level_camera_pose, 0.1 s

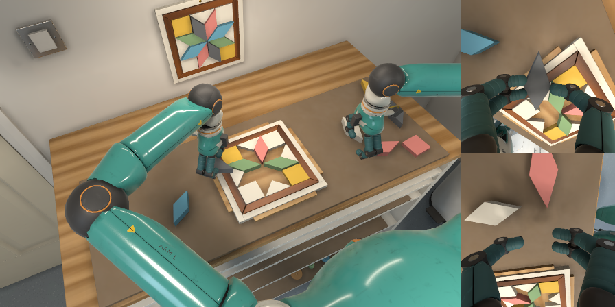R 308 720 539, -1 100 1, 26 1 -96, 40, tips 0 -29 130, 12 28 131, -12 28 131. L -82 703 479, 0 100 -1, 35 1 94, 32, tips 0 25 129, 12 -23 131, -12 -24 130. Base. Camera 778, -5 81 59, 100 6 0
R577680385499600501526501404040t500500500i500500500m500500500 L479676370500600499535501594032t500500500i500500500m500500500 B500500500

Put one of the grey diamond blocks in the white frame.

R585680386499600501530501405040t500501500 L488676375500600500549500587017t500491496i500508497m500508497
